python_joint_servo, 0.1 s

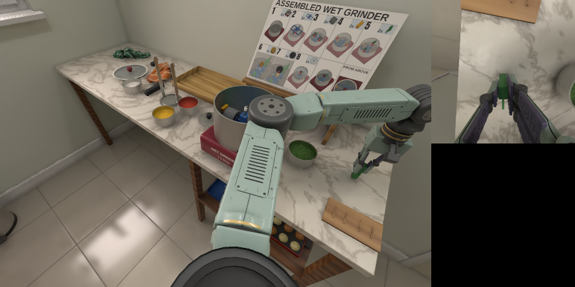R joints -3 95 87 79 86 94 117, 705 -358 849, 0 0 -100, 22 97 0, 14. Torso joints 618. Base. Camera 234 19 1347, 67 17 -73, 24 -97 0
arm.servo_j([-0.048, 1.658, 1.523, 1.376, 1.493, 1.638, 2.034])
arm.gripper.move(0.014)
torso.move(0.618)
base.move(0.000, 0.000, 0.000)

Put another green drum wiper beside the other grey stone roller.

arm.servo_j([-0.104, 1.716, 1.475, 1.412, 1.439, 1.690, 1.947])
arm.gripper.move(0.000)
